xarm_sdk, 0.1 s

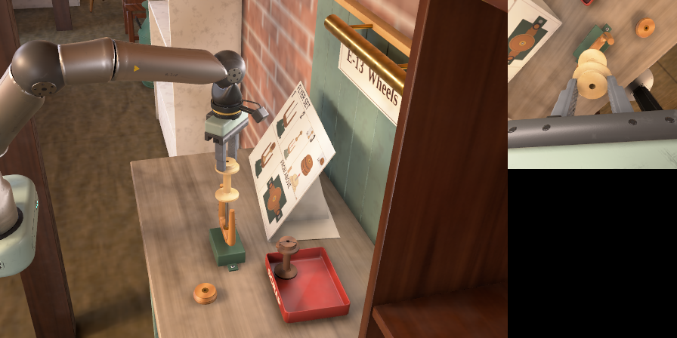R 598 -112 269, 0 0 -100, -69 -72 0, 39. Camera 349 -1200 957, 23 81 -54, 97 -26 3
arm.set_servo_cartesian([597.7, -112.4, 269.1, -179.9, 0.1, -44.0])
arm.set_gripper_position(299)

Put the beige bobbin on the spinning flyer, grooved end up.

arm.set_servo_cartesian([597.7, -112.4, 264.1, -179.9, 0.1, -44.0])
arm.set_gripper_position(192)
